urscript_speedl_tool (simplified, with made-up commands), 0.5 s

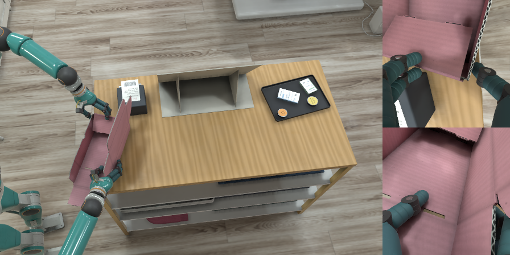R -324 1358 542, 6 49 87, 96 -27 9, 58, tips 0 -32 144, 12 47 146, -12 38 147. L -378 1307 752, 32 92 -20, -94 34 8, 66, tips 0 42 146, 12 -40 146, -12 -42 146. Base. Camera 2203, 1 88 47, 100 -1 0

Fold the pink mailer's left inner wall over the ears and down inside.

right: speedl(in_tool([0.000, 0.000, 0.000, 0.00, 0.00, 0.00]), a=5)
right: rq_move(134)
right: set_thumb([0.000, 0.000, 0.000])
right: set_index([0.000, 0.000, 0.000])
right: set_middle([0.000, 0.000, 0.000])
left: speedl(in_tool([0.004, -0.004, 0.003, -0.08, -0.69, 0.04]), a=5)
left: rq_move(156)
left: set_thumb([0.000, 0.000, 0.000])
left: set_index([0.000, 0.000, 0.000])
left: set_middle([0.000, 0.005, 0.000])
set_base([0.000, 0.000, 0.000])
